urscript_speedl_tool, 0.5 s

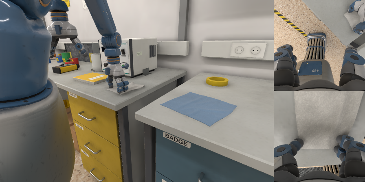R -112 232 697, 1 100 -1, 67 -2 -74, 74, tips 0 -49 116, 15 48 117, -15 48 117. L -288 53 614, 0 100 0, 100 0 9, 115, tips 0 72 116, 15 -71 117, -15 -71 117. Camera 1135, -1 35 94, 100 4 0

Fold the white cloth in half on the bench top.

speedl(in_tool([0.001, 0.017, 0.003, 0.00, 0.00, 0.00]), a=5) # right
rq_move(112) # right
set_thumb([0.000, 0.010, 0.001]) # right
set_index([0.001, -0.009, 0.000]) # right
set_middle([-0.002, -0.013, -0.001]) # right
speedl(in_tool([0.000, 0.000, 0.000, 0.00, 0.00, 0.00]), a=5) # left
rq_move(0) # left
set_thumb([0.000, 0.000, 0.000]) # left
set_index([0.000, 0.000, 0.000]) # left
set_middle([0.000, 0.000, 0.000]) # left
